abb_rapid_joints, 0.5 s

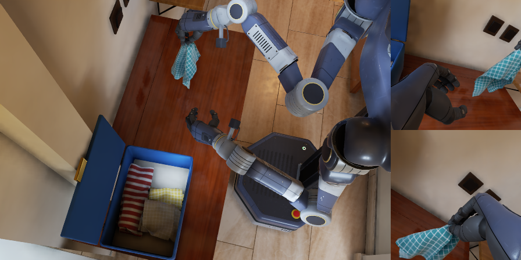R joints -65 85 78 103 -55 -63 -42, 571 -107 301, 24 0 -97, 97 0 24, 0, tips 14 42 124, 22 52 126, 5 53 126, -12 47 122, -27 49 109. L joints 97 16 -101 115 50 -52 37, 464 75 184, 15 -85 -50, -98 -17 0, 40, tips 15 -20 124, 21 -74 125, 4 -74 125, -12 -75 122, -28 -77 109. Torso joints 620. Base. Camera 401 558 1233, 7 -37 -93, -97 -23 2
T_ROB_R: MoveAbsJ [-64.9,84.6,77.9,102.8,-55.4,-62.8,-41.6], vmax, fine, tool0;
T_ROB_R: g_MoveTo 0.0;
T_ROB_R: Set_thumb [14.1,42.2,124.4];
T_ROB_R: Set_index [21.6,51.7,126.1];
T_ROB_R: Set_middle [4.7,52.8,126.1];
T_ROB_R: Set_ring [-12.5,47.4,121.9];
T_ROB_R: Set_little [-27.5,48.6,109.3];
T_ROB_L: MoveAbsJ [96.7,16.4,-101.1,114.6,50.3,-51.9,36.9], vmax, fine, tool0;
T_ROB_L: g_MoveTo 39.7;
T_ROB_L: Set_thumb [15.3,-19.5,124.2];
T_ROB_L: Set_index [21.1,-74.3,125.1];
T_ROB_L: Set_middle [4.3,-74.2,125.1];
T_ROB_L: Set_ring [-12.5,-74.8,121.6];
T_ROB_L: Set_little [-27.9,-76.8,109.0];
Set_torso [619.9];
Set_base [0.0,0.0,0.0];

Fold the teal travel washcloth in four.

T_ROB_R: Set_thumb [19.0,73.7,107.8];
T_ROB_R: Set_index [19.2,32.3,117.6];
T_ROB_R: Set_middle [5.1,40.8,120.0];
T_ROB_L: g_MoveTo 40.0;
T_ROB_L: Set_thumb [15.4,-19.3,124.2];
T_ROB_L: Set_index [21.1,-74.1,125.1];
T_ROB_L: Set_middle [4.3,-74.3,125.0];
T_ROB_L: Set_ring [-12.4,-74.9,121.5];
T_ROB_L: Set_little [-27.9,-76.9,109.0];
Set_base [0.0,0.1,0.0];
